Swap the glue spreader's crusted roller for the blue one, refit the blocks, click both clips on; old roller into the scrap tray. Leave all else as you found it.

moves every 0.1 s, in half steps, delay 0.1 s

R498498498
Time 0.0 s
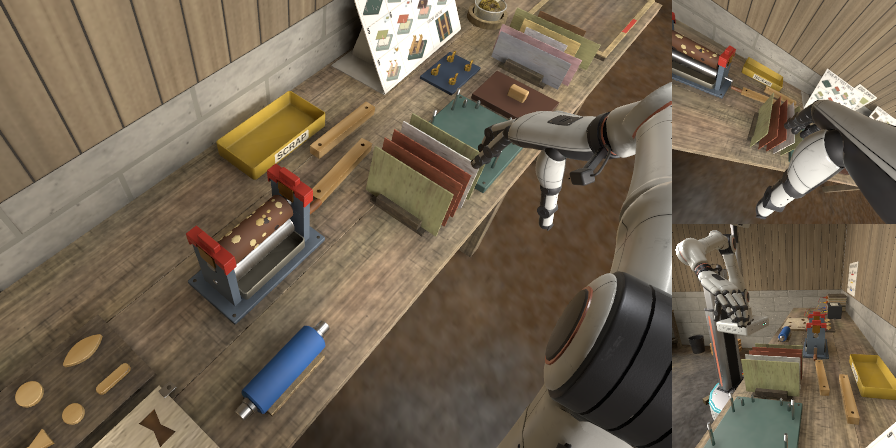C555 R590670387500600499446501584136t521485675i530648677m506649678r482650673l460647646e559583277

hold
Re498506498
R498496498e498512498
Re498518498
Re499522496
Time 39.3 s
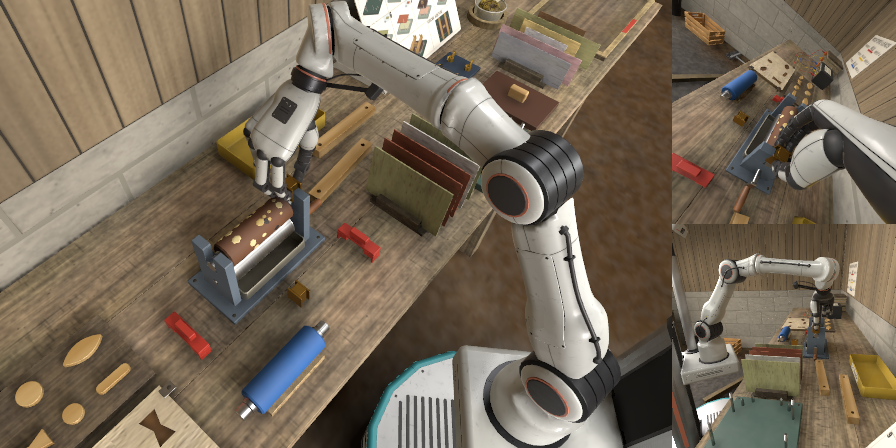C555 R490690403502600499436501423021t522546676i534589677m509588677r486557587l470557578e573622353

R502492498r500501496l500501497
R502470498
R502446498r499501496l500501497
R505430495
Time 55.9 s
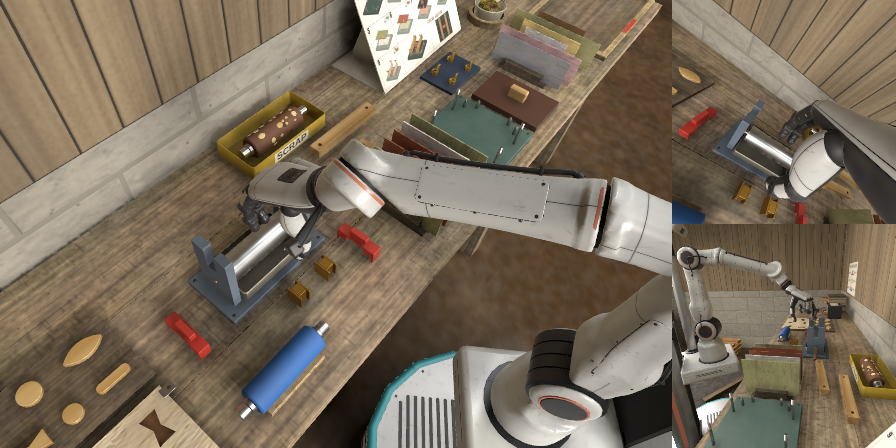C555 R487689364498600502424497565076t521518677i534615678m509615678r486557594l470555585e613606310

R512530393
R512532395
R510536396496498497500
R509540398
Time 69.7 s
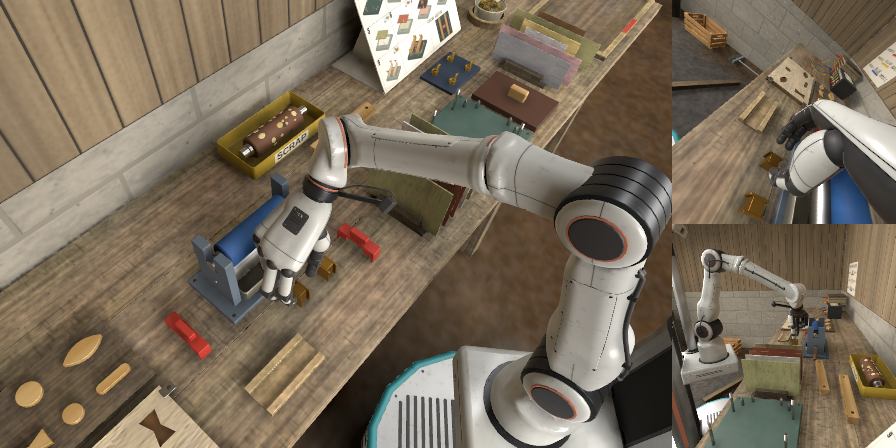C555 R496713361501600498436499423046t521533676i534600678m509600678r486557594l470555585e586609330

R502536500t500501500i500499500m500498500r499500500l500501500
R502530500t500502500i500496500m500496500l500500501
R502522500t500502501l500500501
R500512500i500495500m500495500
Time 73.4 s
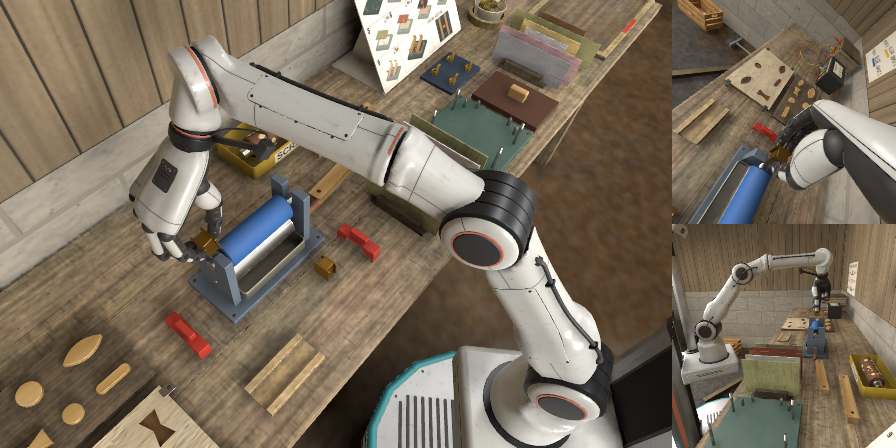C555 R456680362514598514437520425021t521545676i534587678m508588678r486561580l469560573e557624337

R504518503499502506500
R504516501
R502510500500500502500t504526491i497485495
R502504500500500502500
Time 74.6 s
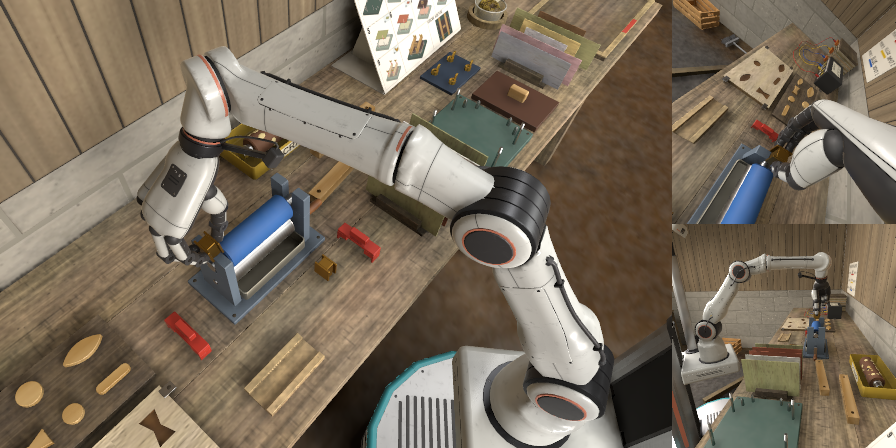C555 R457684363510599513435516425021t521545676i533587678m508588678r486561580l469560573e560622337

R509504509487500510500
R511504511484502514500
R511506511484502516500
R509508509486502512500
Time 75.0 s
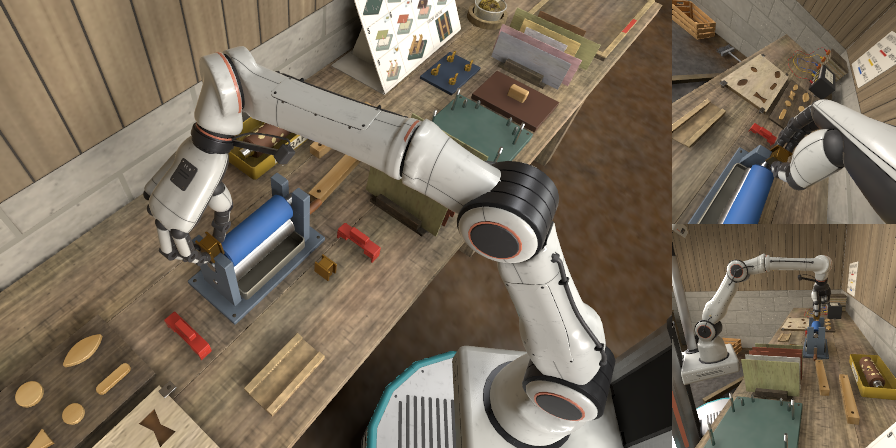C555 R457685364502600503434503425021t521545676i533587678m508588678r486561580l469560573e564620338

R507512507489500509500
R505514505493500505500
R503516504497500504500
R503514504
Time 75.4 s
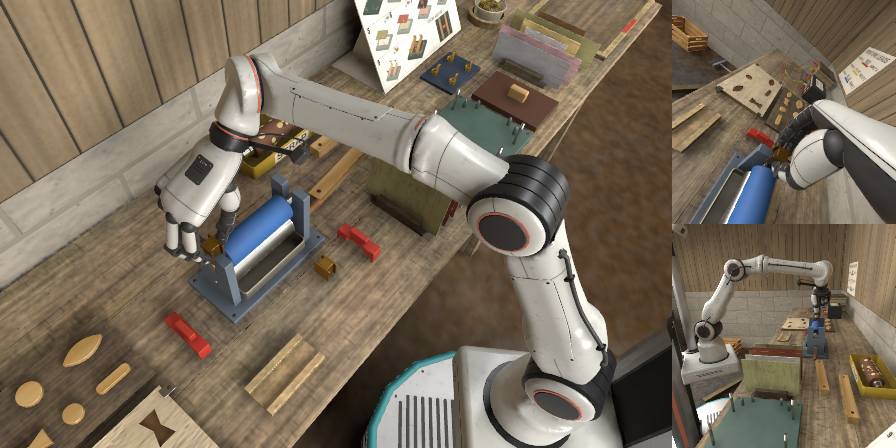C555 R458688364495600495434493425021t521545676i533587678m508588678r486561580l469560573e566620340

R504512503500502500500t503520494i499489496m500490496
Rt501506499i500496499m500496499
R504500503t500499500i499500500m499500500
Rt500498500i499501500m500501500
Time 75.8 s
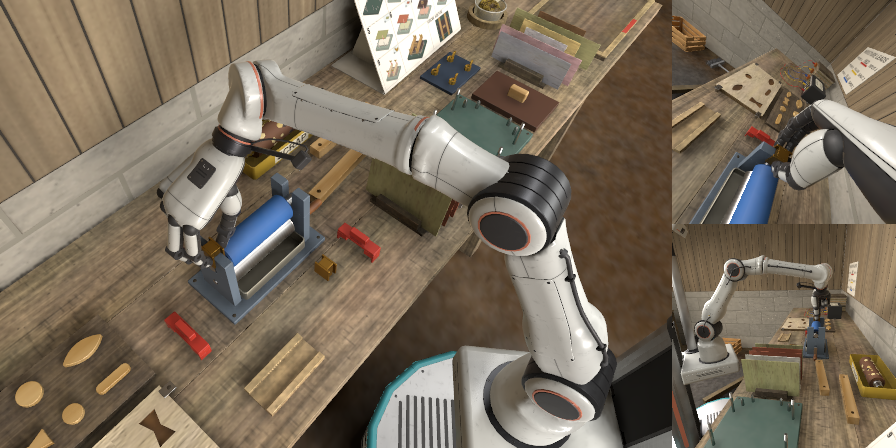C555 R458690364495600495434492425023t521545676i534589678m509589678r486561580l469560573e566620340

R504502503t500498500i500501500m500501499
Rt500498500i500501500m500501499
Rt500494500i500506499m500505499r500499502l500499502
Rt500493500i500506499m500505500r500500505l500500504
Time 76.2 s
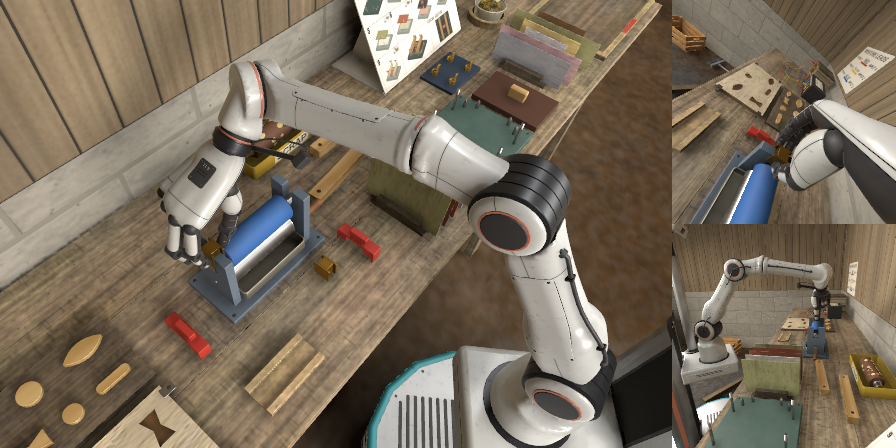C555 R458690365495600495434493425027t521543676i533591679m508592678r486561580l469560573e566620340

Rt500492501r500498505l500498505
Rt500493501i500501500m500501500r501495506l502497508
Rt500493501i500499500r500497506l502497505
Rr500498505l501498504
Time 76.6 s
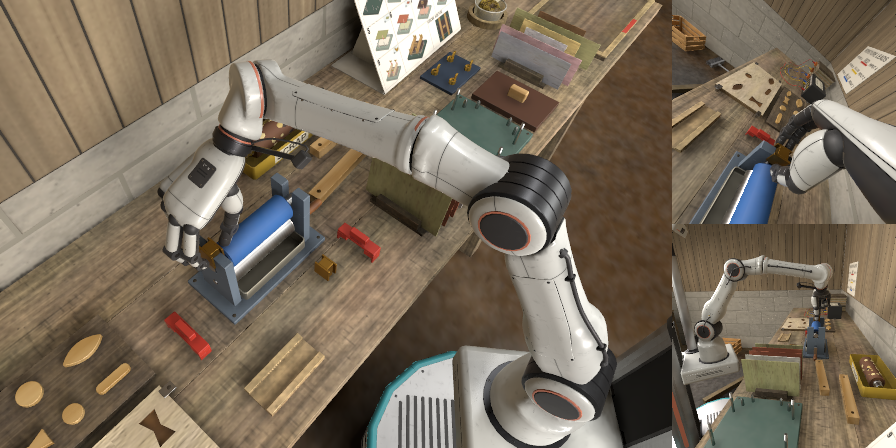C555 R458690365495600495434493425037t521538676i533597678m508596678r486558586l469557579e566620340

Rt500494501l500500503
R504494501t500490501i500504500m500504500r500500503
R504470501t500489501
R506444501t500495500r500501502
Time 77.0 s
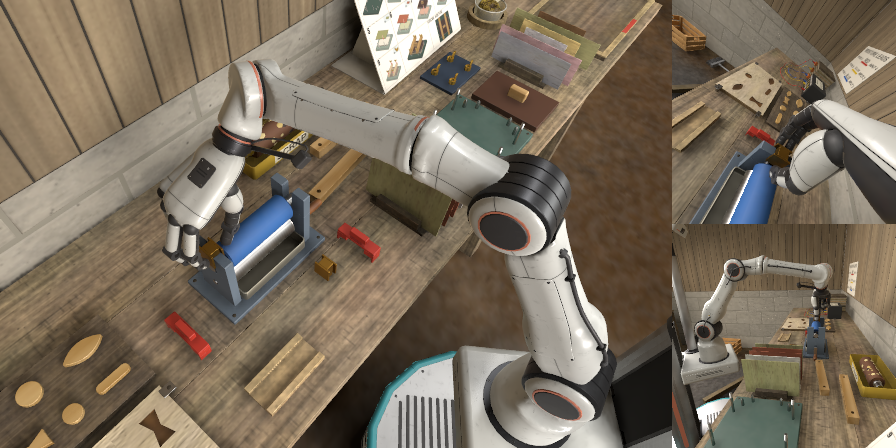C555 R458689365495600495434493425047t521530677i533598678m508599678r486556592l469556584e566620340

R522442503500498500500t500503500
R543460508500498498500t500505499
R571488513501500496500t500504500
R592510518503498496500t500502500
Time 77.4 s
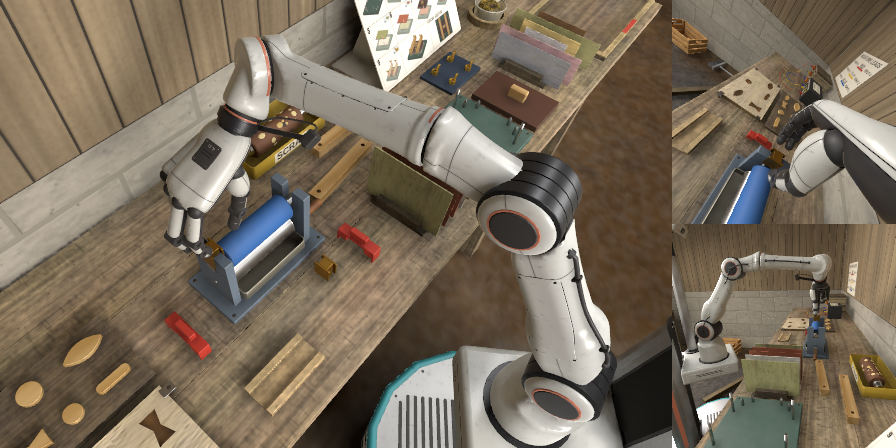C555 R463680366495600495434493425048t522530677i533600678m508600678r486557593l469556585e569618339

R600528521503498494500
R596538521
R592550520501498494500
R590556520501498492500
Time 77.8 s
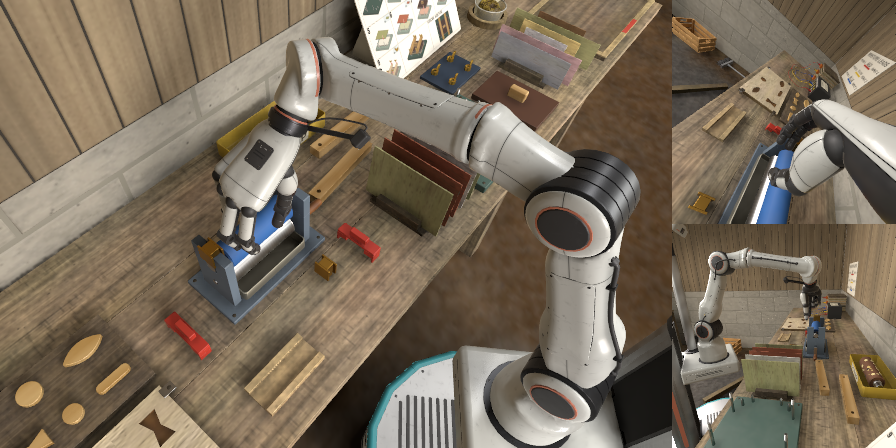C555 R485686371497600497435496424046t522532677i533600678m508600678r486557593l469556585e584611333

R586564517501498492500
R579570516503498494500
R565576515503498494500
R551576511
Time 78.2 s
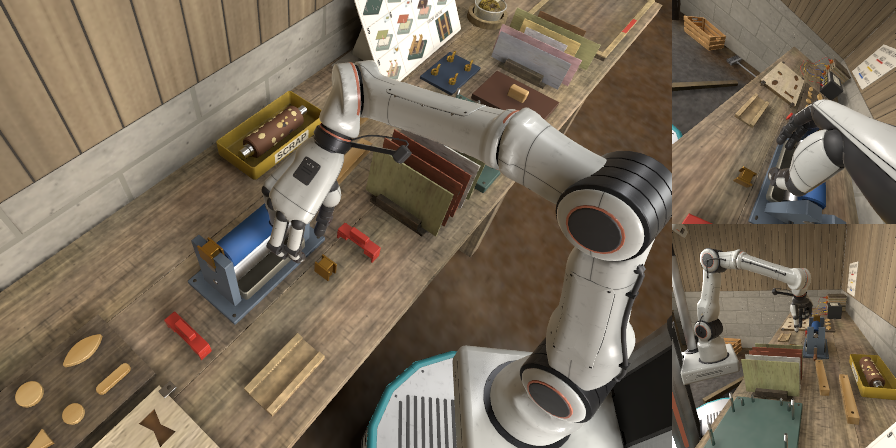C555 R503700375500600499435499424046t522532677i533600678m508600678r486557593l469556585e589609332

R531562506501498496500
R514540502
R504520501
hold
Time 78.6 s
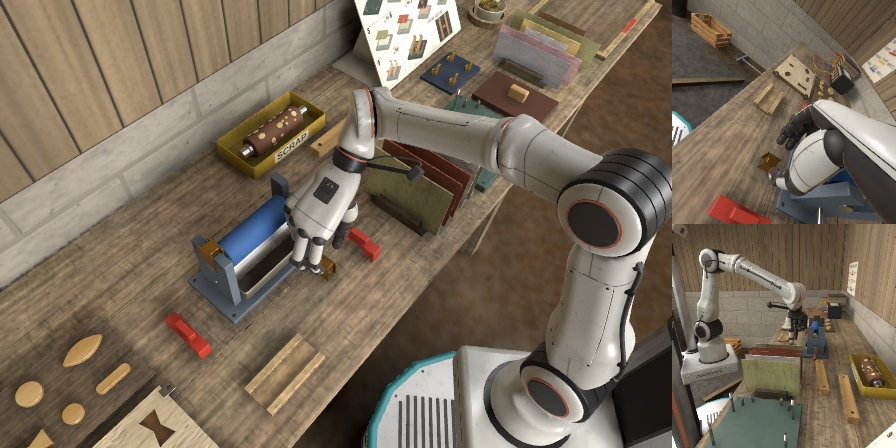C555 R509712376502600498436500423046t522532677i533600678m508600678r486557593l469556585e588610334

hold
hold
hold
R502516500t500504500i500496500m500496500
R502532500502500500500t500507499i500498500m500497500r500500499l501500499
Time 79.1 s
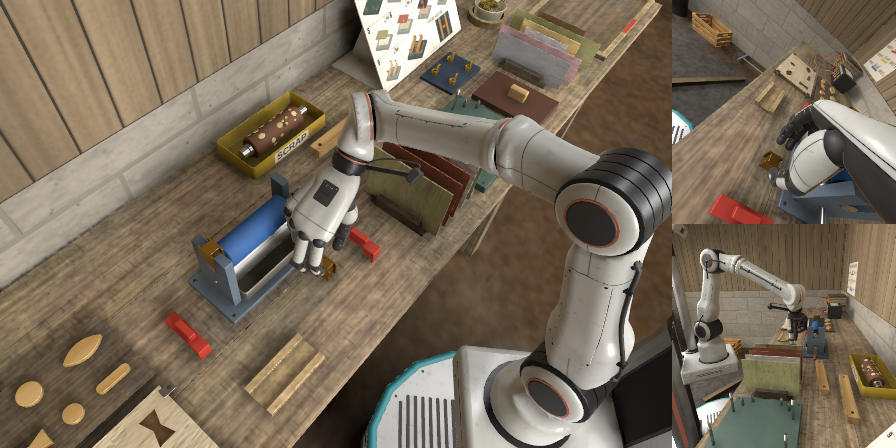C555 R509713376502600499436500423046t522533677i533600678m508600678r486557593l469556585e588610334

R502538498t500501500m500499500r500500501l501500500
R502530498502500502500t500502500i500499500m500499500r500501500
R502522498t500510498i500495499m500495498r500501498l500500498
R502512500t500503500i500496500m500496500r499500500l500499500
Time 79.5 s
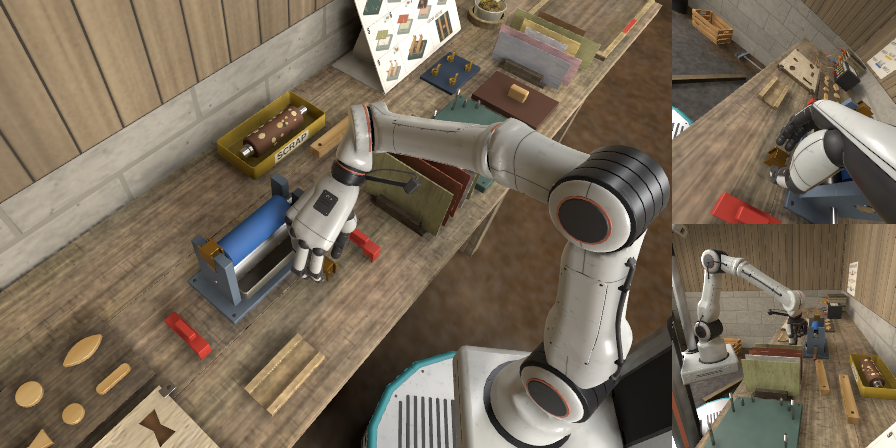C555 R509720376502600500436501423040t522536676i533597678m508597678r486557594l470556584e587611335

R500504500t500502501i500497501m501497501r500500501
Rt500500501i500498501m501498501l500500501
Rt500503500i500496500m500496500
Rt500504500i500494500m500495500
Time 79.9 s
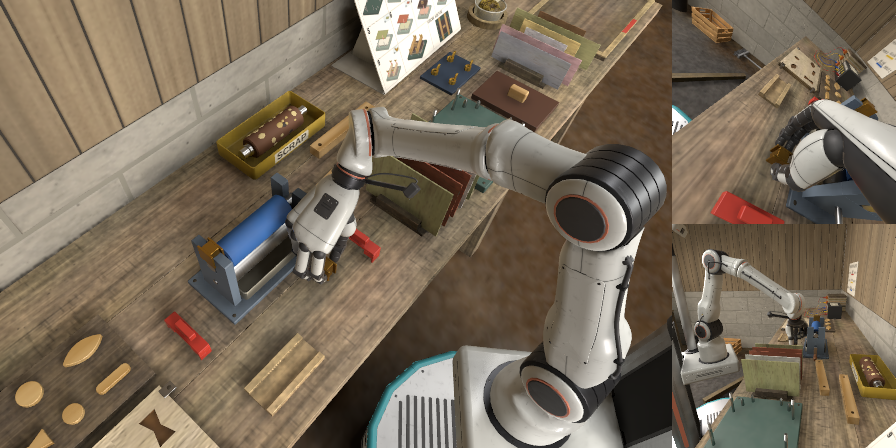C555 R509722377502600500436501423029t522542677i533592678m509592678r486557594l470555584e587611336

Rt500504500i500495500m500495500
Rt500502499i500498499m500499499
Rt501513496i499494497m499495497r500500497l501500498
Rt502523492i499490496m499490495r500500496l501501496
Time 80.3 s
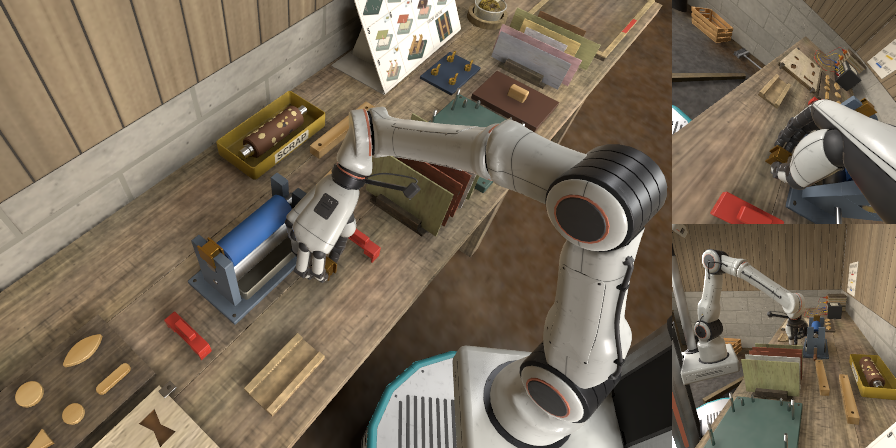C555 R509722377501600500436501423024t522543676i533589678m509589678r486557594l470556584e587611336

Rt502527491i498487496m499488495r500500496
Rr500500496l501501496
R502492498r500500496l501501497
R500464498m500488495r500501496l500501497
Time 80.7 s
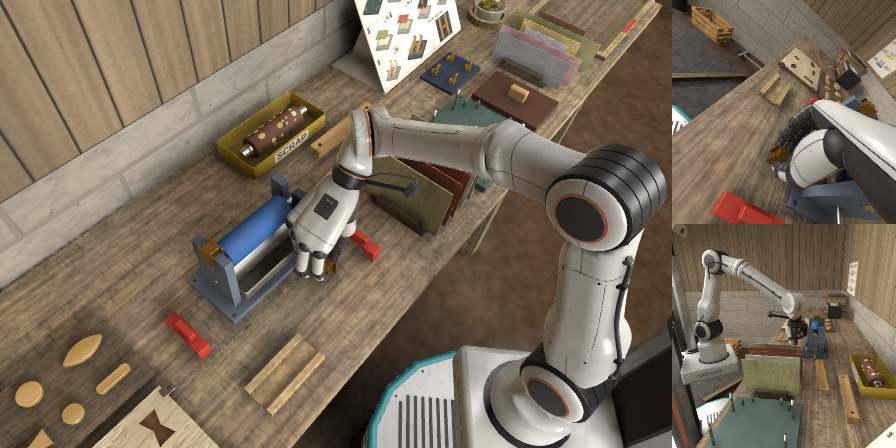C555 R509722377501600500436501423022t521546676i533588678m509589677r486557588l470557579e587611336

R500432500r499501496l500501497
R497408504
R493396507502500498500r500501496l500501497
R488394515503500496500
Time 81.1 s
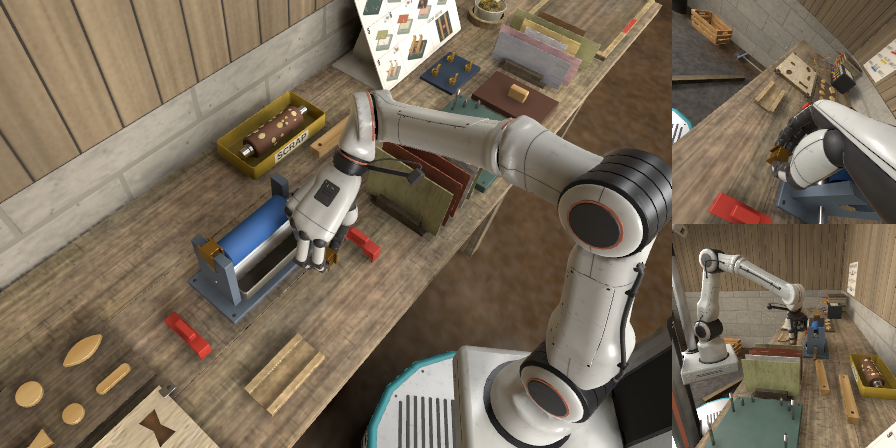C555 R509707377501600500436501423022t521546676i533588678m509589677r486558584l470558576e590609331

R481396520503500494500r500501497l500501497
R474402529505500495500r499502498
R465408536507500493500
R453424548507500491500
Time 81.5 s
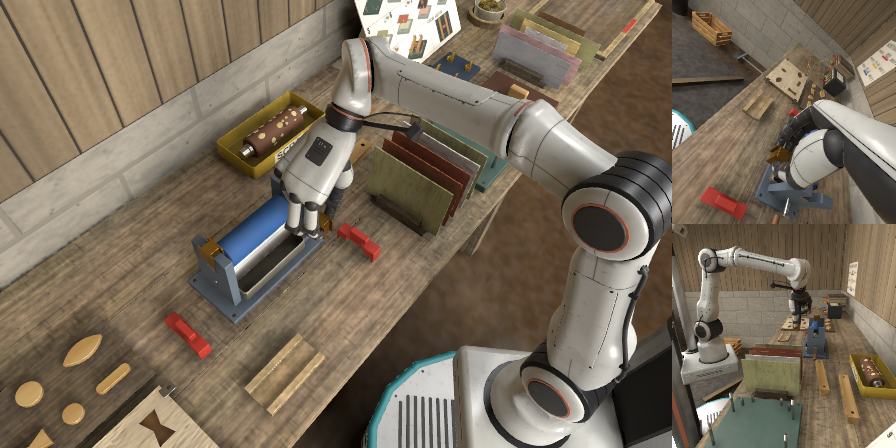C555 R504685383504600504436506423022t521546676i533588678m509589677r486560580l469560572e587610334

R444442559509500491500
R441476565511500489500
R446502559511500491500
R465522540509500495500
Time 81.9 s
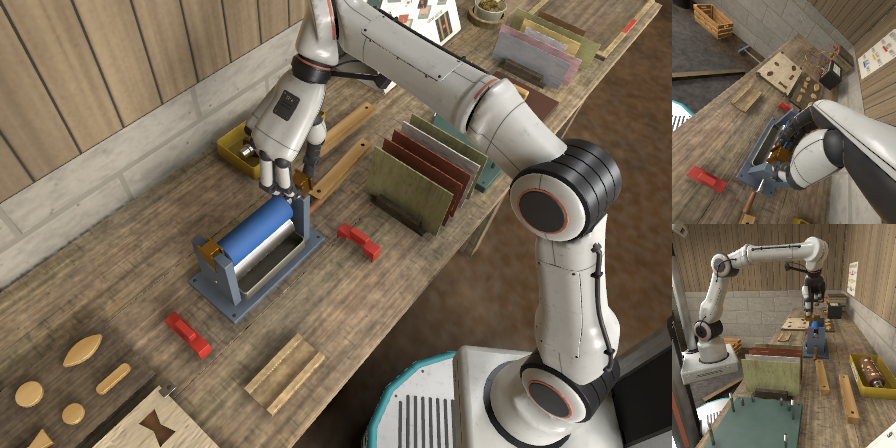C555 R492675396512599511437516424021t521546676i533588678m509589677r486560580l469560572e573619347

R484526518506500499500
R496516503504500501500
hold
hold
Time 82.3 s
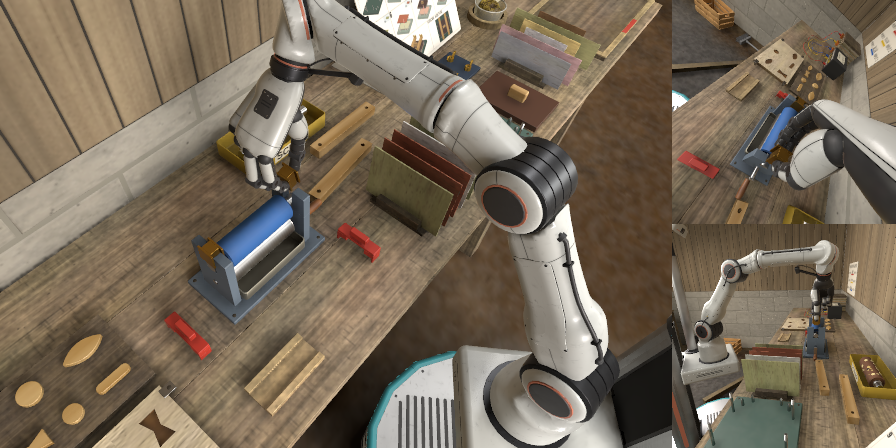C555 R489680401514598514437519424021t521546676i533588678m509589677r486560580l469560572e570621348

hold
hold
hold
hold
R502508502498500498500
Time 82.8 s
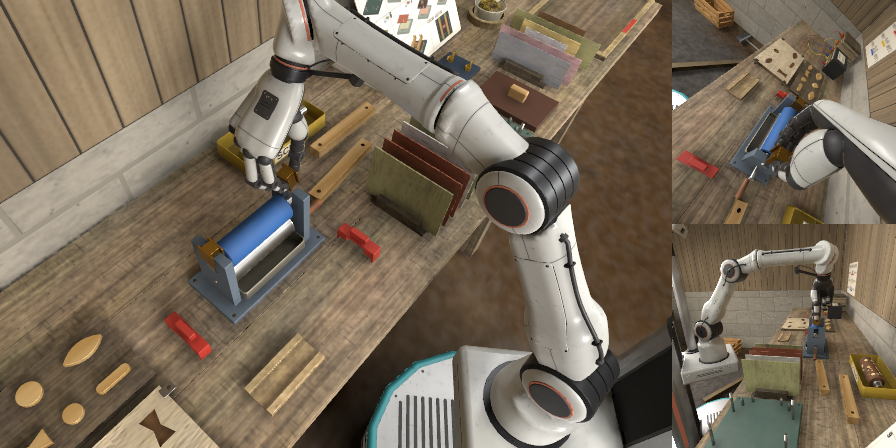C555 R489680401514598514437519424021t521546676i533588678m509589677r486560580l469560572e571621348

R501520504496502497500
R500520502
R502512498
R502504498
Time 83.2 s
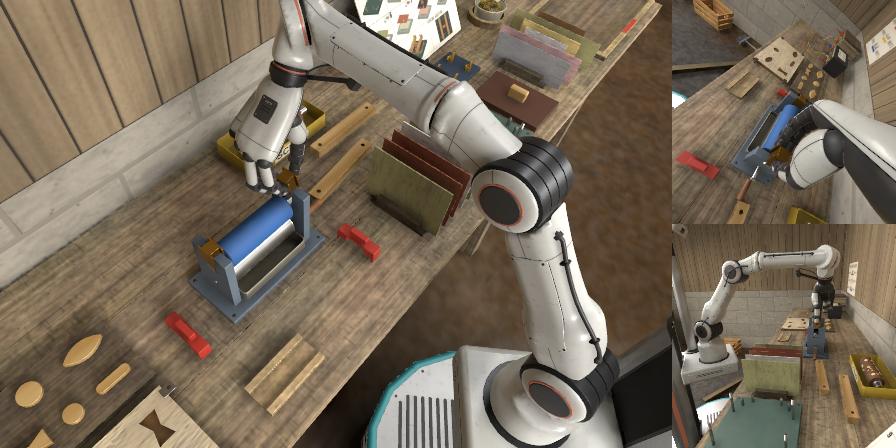C555 R488684401515598512437519425021t521546676i533588678m509589677r486560580l469560572e570622349

R502500500500500500500
R504500501
R506500503
R507500505
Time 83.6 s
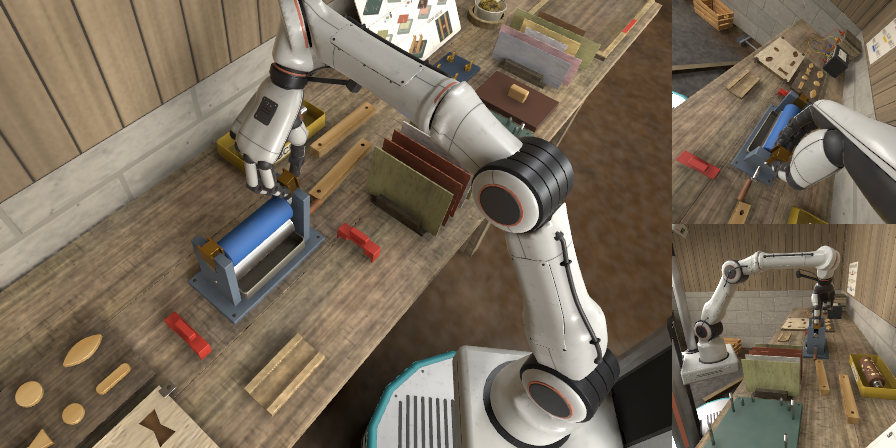C555 R489684401515598512437519425021t522546676i533588678m509589677r486560580l469560572e570622350

R505500505
R504500503
R506500503500500500500
R507502505493500505500
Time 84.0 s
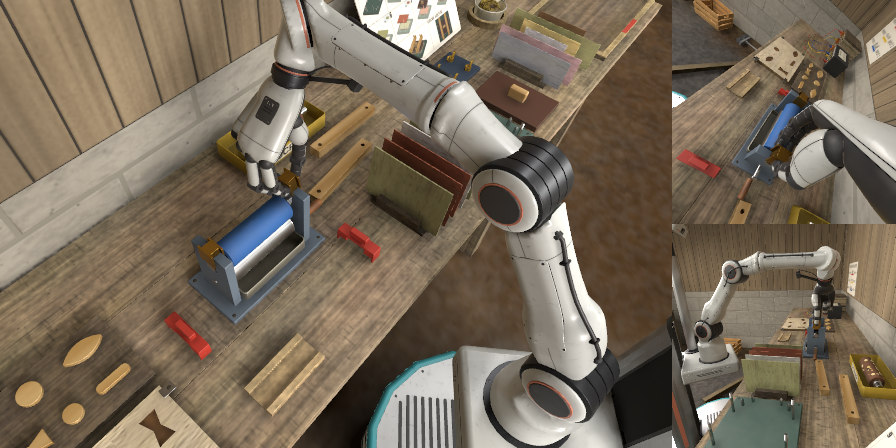C555 R489685402515598511437518425021t522546676i533589678m509589677r486560580l469560572e570622350

R509502507489500511500
R509502507486500514500
R509504507486500512500
R505508505
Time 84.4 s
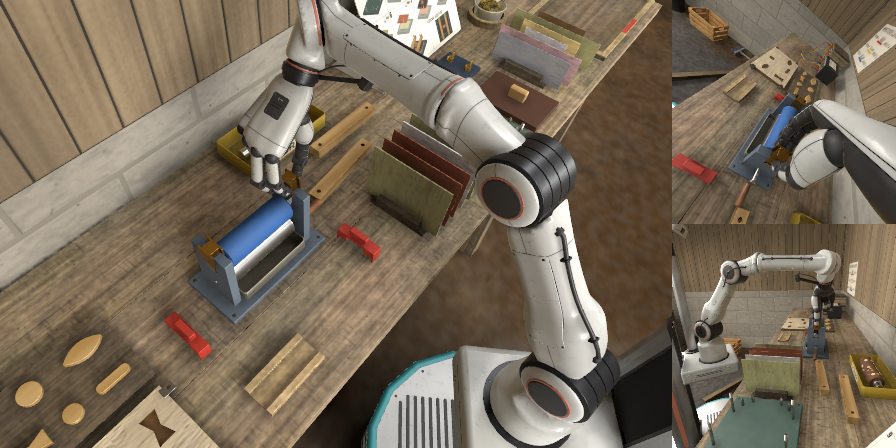C555 R490686403506600501436505424021t522546676i533589678m509589677r486560580l469560572e572623353

R502510500
R502512498502500498500
R500514498504500499500
R500512498
